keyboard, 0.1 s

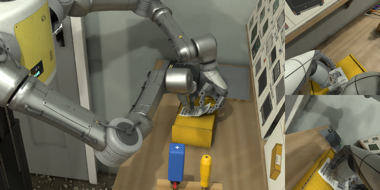R 167 791 1172, 26 96 6, 15 -10 98, 2, tips 17 42 132, 25 60 134, 6 62 134, -11 44 65. L 226 776 1152, -36 93 0, -89 -35 29, 10, tips 16 -37 134, 28 -63 136, 6 -63 135, -11 -45 63. Base. Camera 880, 0 53 85, 100 1 0

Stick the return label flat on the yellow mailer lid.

R> z5 index 1 1 0 ring 0 0 1 L> f1 w1 k2 q1 l3 z15 thumb -1 -1 -1 index 0 1 -1 middle 0 -1 -1 ring 0 1 3
